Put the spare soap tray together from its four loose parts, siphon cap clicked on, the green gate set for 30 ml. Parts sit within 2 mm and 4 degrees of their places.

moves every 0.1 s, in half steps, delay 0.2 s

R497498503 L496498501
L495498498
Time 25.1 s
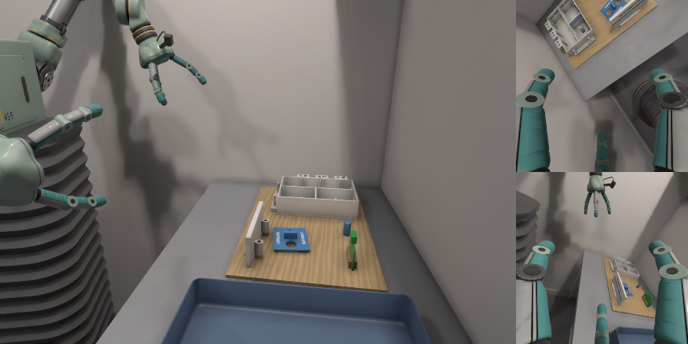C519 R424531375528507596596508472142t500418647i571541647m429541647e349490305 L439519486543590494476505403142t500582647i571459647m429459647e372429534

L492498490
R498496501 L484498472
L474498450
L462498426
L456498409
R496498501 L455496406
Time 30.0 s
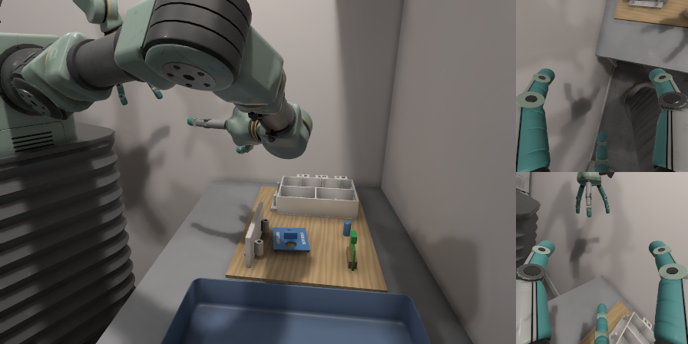C519 R477531444447507584585508553142t500418647i571541647m429541647e480490341 L416519503533590528557505418142t500582647i571459647m429459647e341422491

R502500499499498498500t500508500i493496500m507496500
R506502498498496494500t500512500i490494500m510494500
R518510498495492487500t500511500i490495500m510495500
R530516496493486479500t500508499i491495499m509495499
R543524496491480474500t500506500i491495500m509495500
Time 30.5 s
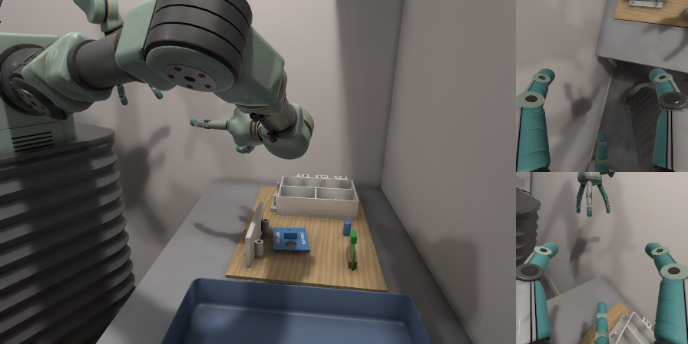C519 R478531444446508584584507553132t500426647i564537647m436537647e481490341 L416519502533590528557505418142t500582647i571459647m429459647e341422491

R551528495490476470500t500505500i491494500m509494500
R555530494488476466500t500506500i490494500m510494500
R555532494488476464500t500507500i490494500m510494500
R555532494488476464500t500508500i490494500m510494500
R555532494488474464500t500508500i490494500m510494500
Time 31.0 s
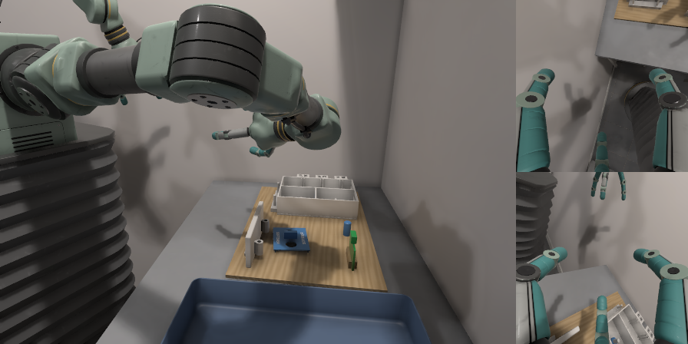C519 R487537443438524575576495565103t500437647i550529647m450529647e485497346 L416519502533590528557505418142t500582647i571459647m429459647e341422491

R557532493488474464500t500508500i490494500m510494500
R557534493488476464500t500508500i489494500m511494500
R556534496488476464500t500508500i489494500m511494500
R556534496488476464500t500511500i489494500m511494500
R555534494488474464500t500512500i490494500m510494500
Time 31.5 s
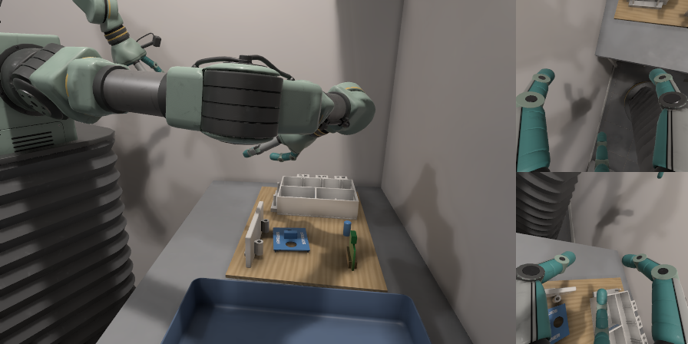C519 R500545441434547559559483579071t500449647i535520647m465520647e491510355 L416519502533590528557505418142t500582647i571459647m429459647e341422491

R555534494488474464500t500512500i495497500m505497500
R553534494488474464500t500512500i496498500m504498500
R553532494487476462500t500507499i498499499m502499499
R553532494487476462500t500508497i488493495m512493495
R553532494487476462500t500503500i499500500m501500500
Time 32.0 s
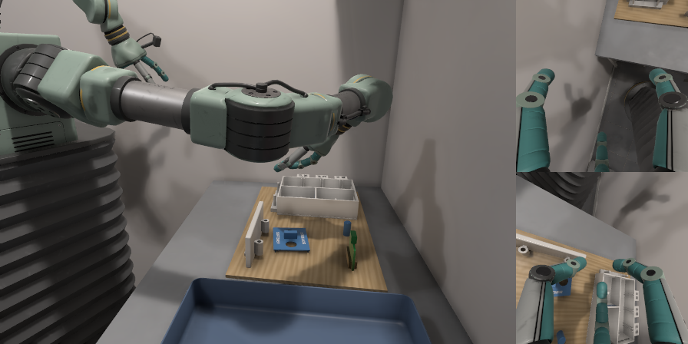C519 R513554440440567543538477590041t500467647i523513647m477513647e496517368 L416519502533590528557505418142t500582647i571459647m429459647e341422490

R553534494488474464500t500503501i502501501m498501501
R553534494488474464500
R552534493486474465500
R552534493488476464500t500501500
R552532493488474464500
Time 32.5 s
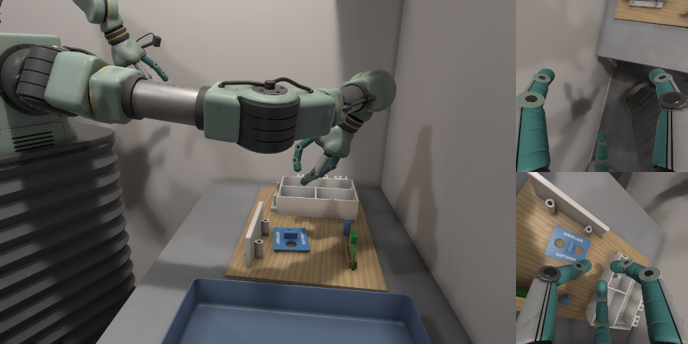C519 R526562439454585526514478597033t500474647i520512646m480512646e498517378 L416519502533590528557505418142t500582647i571459647m429459647e341422490

R552532493488474464500
R553532494487474462500
R551536495488476464500
R551538493488476464500
R547542494489478468500
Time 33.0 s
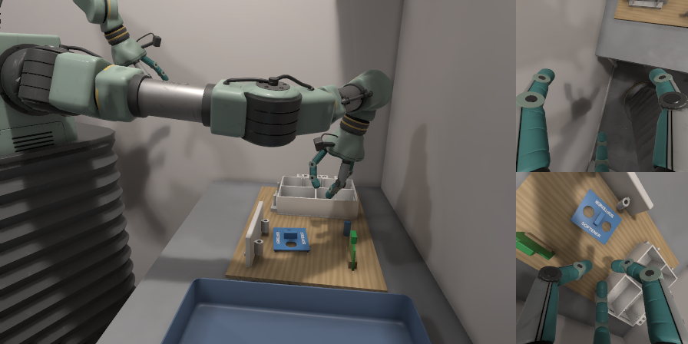C519 R539571437475596510490487599033t500475647i521512646m479512646e500516385 L416519502533590528557505418142t500582647i571459647m429459647e341422490

R539546495490480472500
R530548496493486479500
R518540496497490484500
R508528497
R499514498
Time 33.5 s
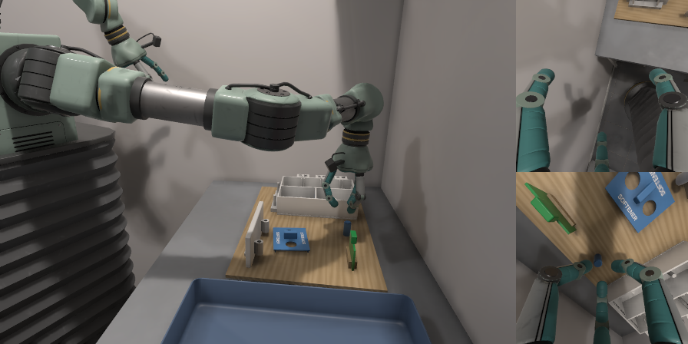C519 R550581436496600501472498596033t500475647i521512646m479512647e500519387 L416519502533590528557505418142t500582647i571459647m429459647e341422490

hold
hold
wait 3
R496494499
R494492500
hold
